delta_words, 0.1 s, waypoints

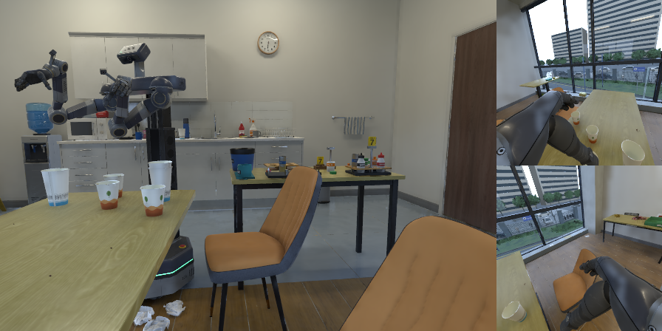R -1016 -214 1381, 39 73 -56, -80 -3 -60, 96, tips 15 -12 123, 21 106 124, 4 106 125, -13 107 122, -28 104 102. L -600 -142 1263, -19 73 -65, -68 38 63, 96, tips 15 12 123, 21 -106 124, 4 -106 125, -12 -107 122, -28 -104 102. Base. Camera 1022, 0 13 99, 100 1 0

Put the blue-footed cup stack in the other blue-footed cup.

R down 4 near 2 tipaway 0 L down 4 near 2 tipaway 0 close 1i500500500m500500500r500500500l500500500 B501500500
